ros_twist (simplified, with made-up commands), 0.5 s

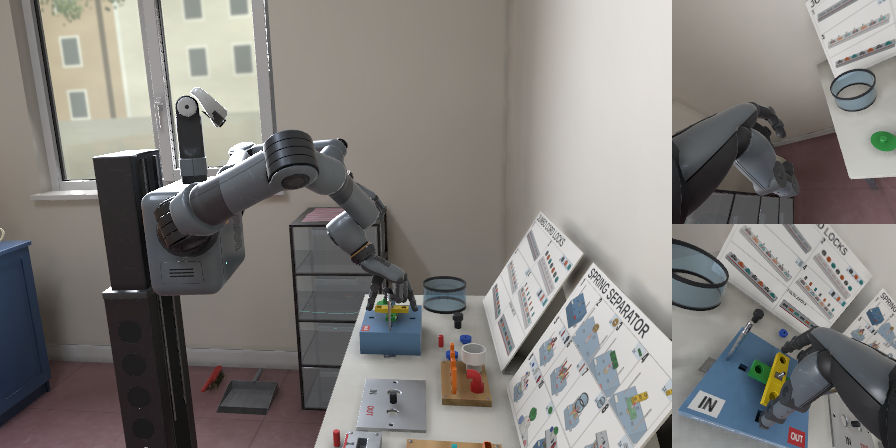R 520 -46 87, 1 -1 -100, 97 -23 1, 64, tips 17 -8 123, 29 101 125, 6 44 75, -13 40 66. L 461 332 214, 1 1 -100, -96 -28 -1, 23, tips 18 -19 108, 26 -73 109, 6 -44 75, -13 -40 66. Base. Camera 479 -1294 573, -7 97 -22, 100 6 -5

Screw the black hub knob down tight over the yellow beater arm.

right_twist: {linear: {x: 0.000, y: 0.000, z: 0.055}, angular: {x: 0.00, y: 0.00, z: 0.00}}
right_gripper: {position: 0.064}
right_thumb: {thumb_x: 0.000, thumb_y: 0.000, thumb_z: 0.000}
right_index: {index_x: 0.000, index_y: 0.000, index_z: 0.000}
right_middle: {middle_x: 0.000, middle_y: 0.000, middle_z: 0.000}
right_ring: {ring_x: 0.000, ring_y: 0.000, ring_z: 0.000}
left_twist: {linear: {x: 0.000, y: 0.000, z: 0.000}, angular: {x: 0.00, y: 0.00, z: 0.00}}
left_gripper: {position: 0.023}
left_thumb: {thumb_x: 0.000, thumb_y: 0.000, thumb_z: 0.000}
left_index: {index_x: 0.000, index_y: 0.000, index_z: 0.000}
left_middle: {middle_x: 0.000, middle_y: 0.000, middle_z: 0.000}
left_ring: {ring_x: 0.000, ring_y: 0.000, ring_z: 0.000}
cmd_vel: {linear: {x: 0.000, y: 0.000}, angular: {z: 0.000}}
